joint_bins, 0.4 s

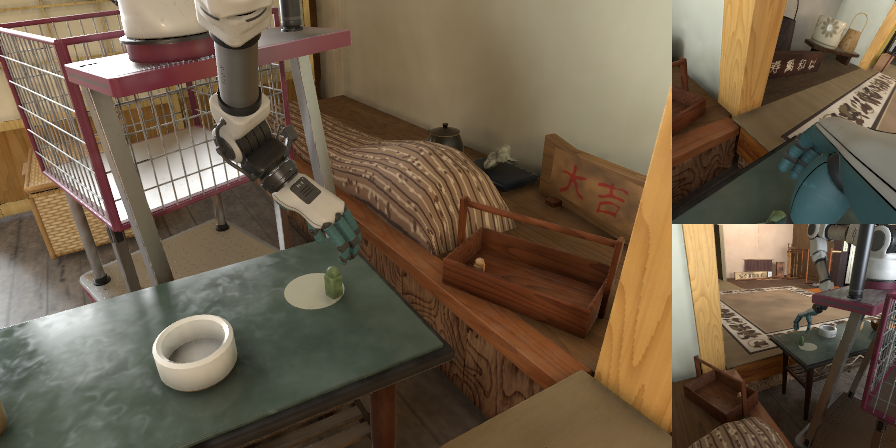R joints 18 77 7 138 -22 -67 -5, 617 -52 572, -2 27 -96, 99 11 1, 55, tips 15 12 124, 21 82 125, 4 82 125, -12 82 122. Camera 1154 -533 1002, -65 59 -48, 69 72 -6

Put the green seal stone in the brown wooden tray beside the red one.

140 131 119 124 111 132 132 146 128 128 128 128 128 128 128 128 128 128 128 128
